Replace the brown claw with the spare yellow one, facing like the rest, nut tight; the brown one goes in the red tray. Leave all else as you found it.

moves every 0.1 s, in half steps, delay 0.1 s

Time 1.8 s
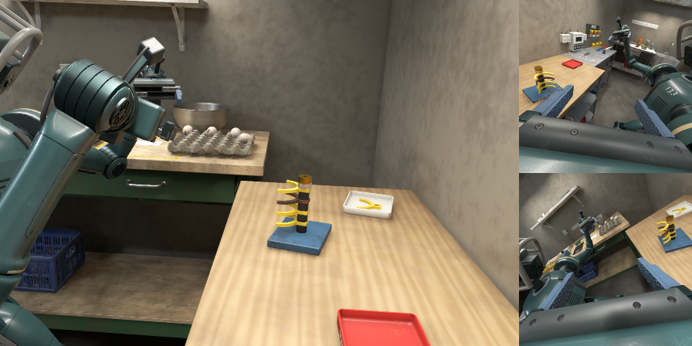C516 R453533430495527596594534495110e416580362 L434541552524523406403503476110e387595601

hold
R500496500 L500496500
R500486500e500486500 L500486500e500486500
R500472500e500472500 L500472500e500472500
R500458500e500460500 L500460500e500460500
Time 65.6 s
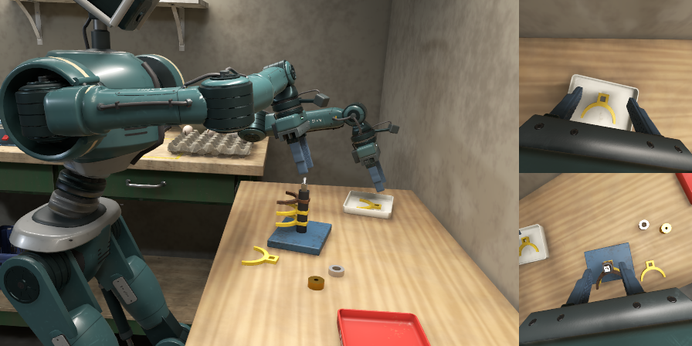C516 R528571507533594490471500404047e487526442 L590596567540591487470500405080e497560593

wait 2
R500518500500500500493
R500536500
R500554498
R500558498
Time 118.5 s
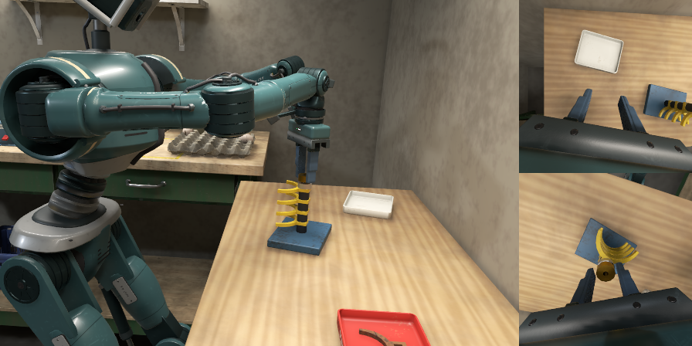C516 R528576508500600500454500589038e488528444 L544566571541590487471500404048e471539629

R500500500
R500500500500502500462
hold
hold
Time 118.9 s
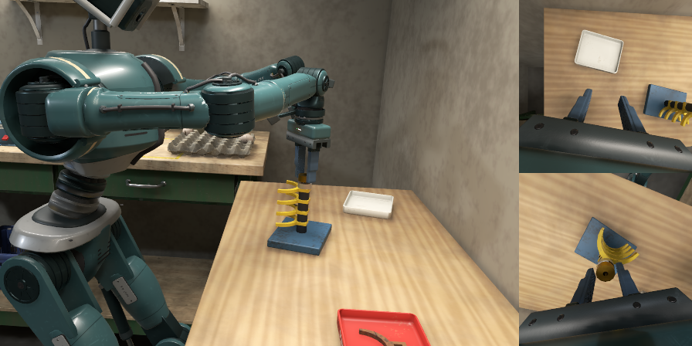C516 R528576508500600500453500588031e488528444 L544566571541590487471500404048e471539629

hold
R500500500500508500500
R500500500500544500500
R500500500500584500500
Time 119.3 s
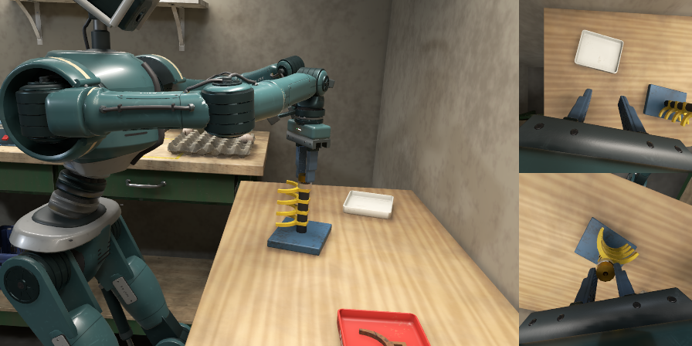C516 R528576508500600500458500591030e488528444 L544566571541590487471500404048e471539629

R500500500500608500500
R500500500502612500500
R500500500502612500500
R500500500502610500500
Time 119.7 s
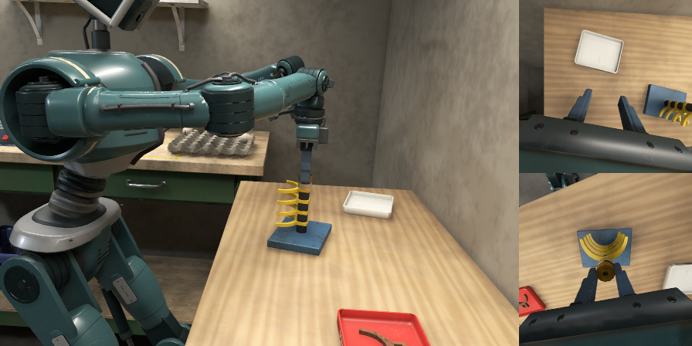C516 R528576508500600500531500595030e488528444 L544567571541590487471500404048e471539629

R500500500502614500500
R500500500502612500500
R500500500502612500500
R500500500502612500500
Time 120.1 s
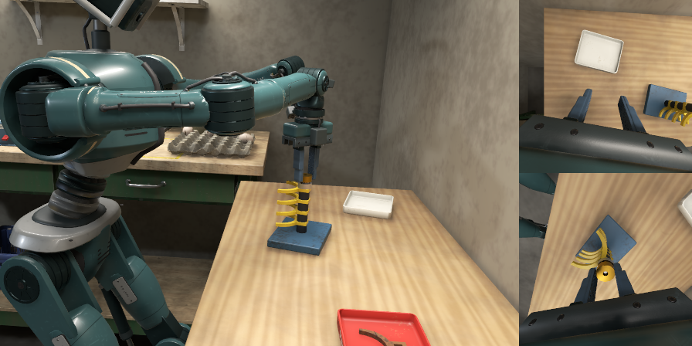C516 R528576508500600499590500543030e488528444 L544567571541590487471500404048e471539629

R500500500502614500500
R500500500502612500500
R500500500502612500500e499506496
R500500500502612500500
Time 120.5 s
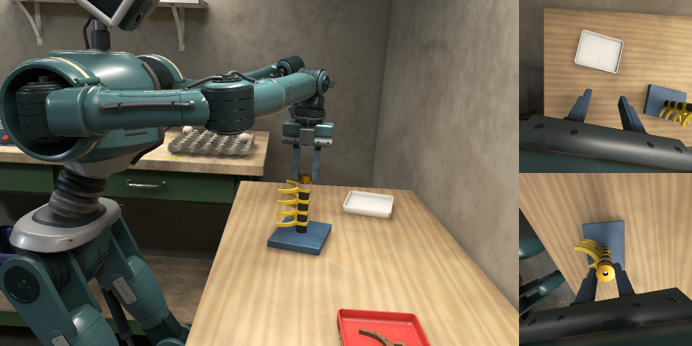C516 R528576508499600499594500465030e488528444 L544567571541590487471500404048e471539629

R500500500502612498500
R500500500502612498500
R500500500502614500500
R500500500502612500500
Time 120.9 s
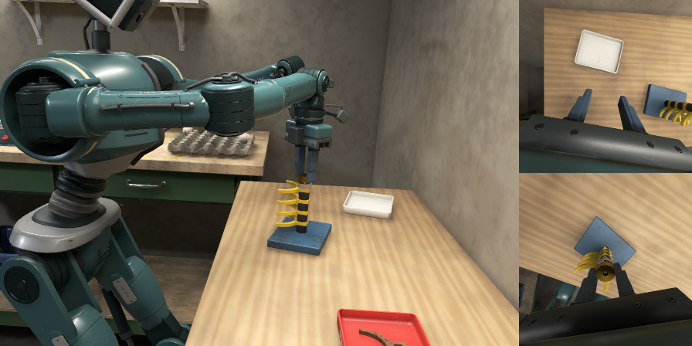C516 R528576508500600500539500408030e488528444 L544566571541590487471500404048e471539629

R500500500502612500500
R500500500502614500500
R500500500502612500500
R500500500502612500500
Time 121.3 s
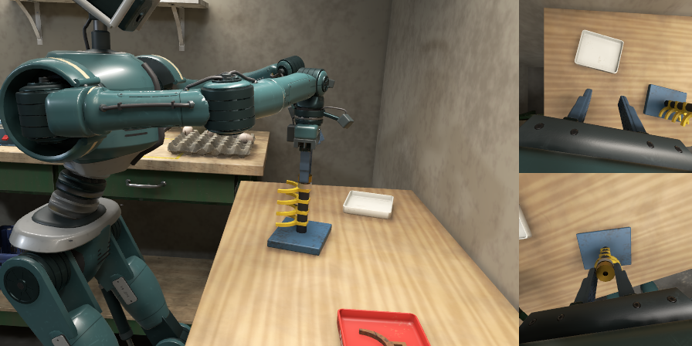C516 R528576508500600499461500408030e488527444 L544567571541590487471499404048e471539629

R500500500502612500500
R500500500502612500500
R500500500502614500500
R500500500502606500500
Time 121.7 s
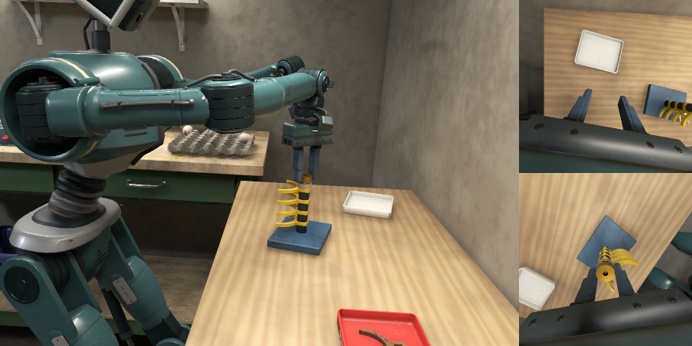C516 R528577508500600499407499464030e487526444 L544567571541590487471499404048e471539629

R500500500502568500500
hold
hold
hold
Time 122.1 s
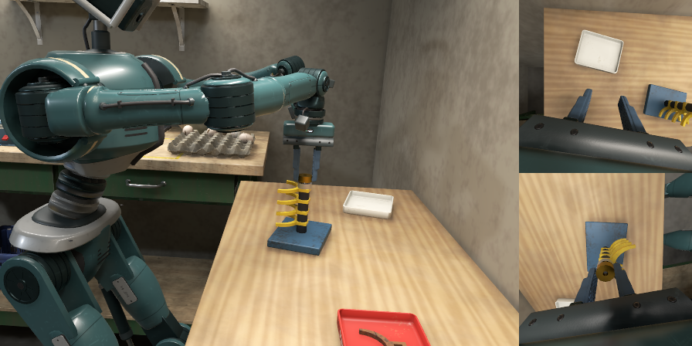C516 R528577508499600500400499504030e487526444 L544567571541590487471500404048e471539629

R500500500502500498510
R500500500502500498508
hold
hold
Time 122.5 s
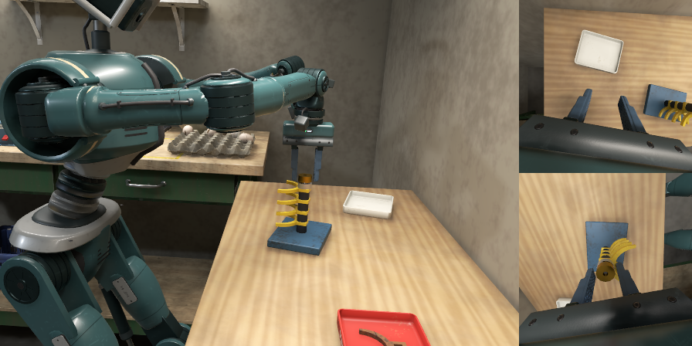C516 R528576508500600500400500504038e487526444 L544566571541590487471500404048e471539629

R500500500500476500500
R500500500498434500500
R500500500498400500500
R500500500500388500500
